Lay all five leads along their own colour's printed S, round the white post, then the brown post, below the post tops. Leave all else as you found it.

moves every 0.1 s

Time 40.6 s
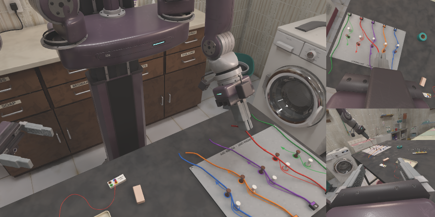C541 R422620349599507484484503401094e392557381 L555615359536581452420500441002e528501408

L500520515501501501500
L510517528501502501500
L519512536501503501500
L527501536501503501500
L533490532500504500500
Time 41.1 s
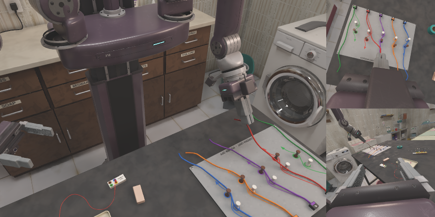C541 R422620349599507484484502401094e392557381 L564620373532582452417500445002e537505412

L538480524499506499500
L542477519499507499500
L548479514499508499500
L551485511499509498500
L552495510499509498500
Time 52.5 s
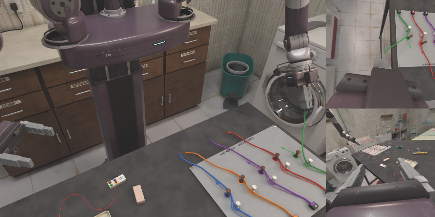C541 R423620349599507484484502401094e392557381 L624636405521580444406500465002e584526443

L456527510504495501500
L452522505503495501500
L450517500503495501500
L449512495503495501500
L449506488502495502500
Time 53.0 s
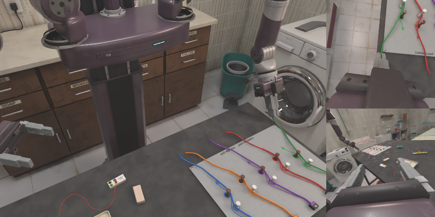C541 R422620349599507484484502401094e392557381 L599647407524584451410500457002e577530439

L452500482501494501500
L455498477500492501500
L460498474500491501500
L468502474500492500500
L477507477499493500500
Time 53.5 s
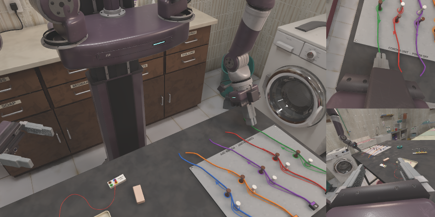C541 R422620349599507484484502401094e392557381 L578647397529585456416500446002e562529420

L485512483499495501500
L491513488500497501520
L496508495
hold
L500499501
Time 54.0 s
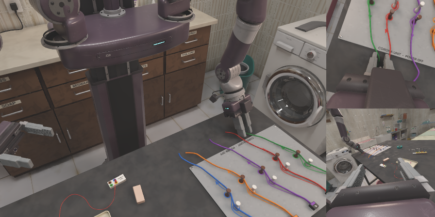C541 R422620349599507484484502401094e392557381 L572652391532585458420500440022e556534413

hold
hold
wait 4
L501500502
hold
hold
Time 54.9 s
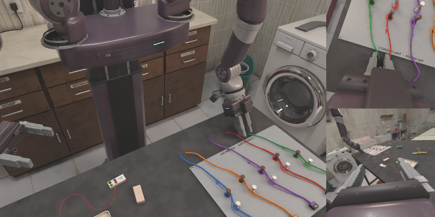C541 R422620349599507484484502401094e392558381 L572652391532585458420500440022e557534413

hold
L499484502
L498469504499501500538
L497456505499502500500
L497450505499503499500
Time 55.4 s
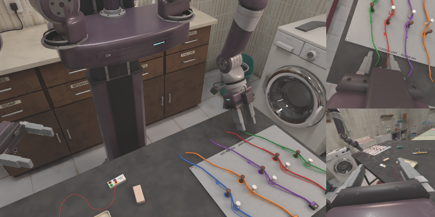C541 R422620349599507484484502401094e392558381 L571641392531585457419500441059e555523416

L497447505499506499500
L498448504499508499500
L498450504499509499500
L498454503498509499500
L498461502498508500500
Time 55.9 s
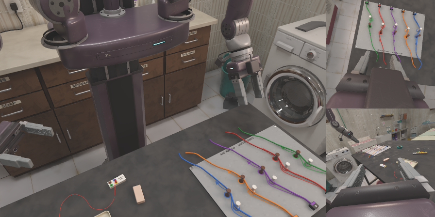C541 R422620349599507484484502401094e392558381 L570615394527583451412501452060e548498428

L499470502499507500500
L500483501
hold
hold
hold
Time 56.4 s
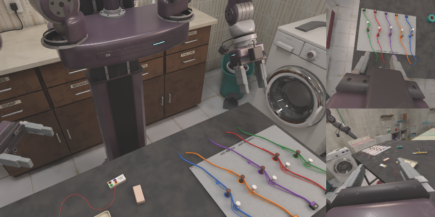C541 R422620349599507484484502401094e392558381 L570607394524583449409500458060e545491432

hold
hold
hold
hold
hold
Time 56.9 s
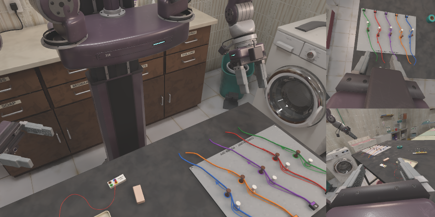C541 R422620349599507484484502401094e392558381 L570607394524583449409500458060e546491432

hold
hold
hold
hold
hold
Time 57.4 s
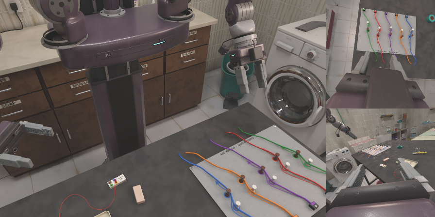C541 R422620349599507484484502401094e392558381 L570607394524583449409500458060e546491432

done
